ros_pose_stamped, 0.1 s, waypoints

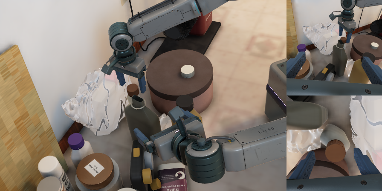R 662 -382 197, 0 0 -100, 64 -77 0, 74. L 663 -35 384, 17 -91 -38, -98 -17 -4, 110. Camera 783 556 1110, -11 -69 -72, -94 30 -15
right_pose: {position: {x: 0.6619, y: -0.3819, z: 0.1966}, orientation: {x: -0.941, y: -0.339, z: 0.001, w: 0.001}}
right_gripper: {position: 0.0742}
left_pose: {position: {x: 0.6631, y: -0.0348, z: 0.3837}, orientation: {x: 0.626, y: -0.544, z: 0.438, w: 0.347}}
left_gripper: {position: 0.1095}

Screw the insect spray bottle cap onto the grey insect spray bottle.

right_pose: {position: {x: 0.6295, y: -0.3875, z: 0.2233}, orientation: {x: -0.824, y: -0.567, z: 0.001, w: 0.002}}
left_pose: {position: {x: 0.6628, y: -0.0341, z: 0.3833}, orientation: {x: 0.629, y: -0.542, z: 0.436, w: 0.347}}
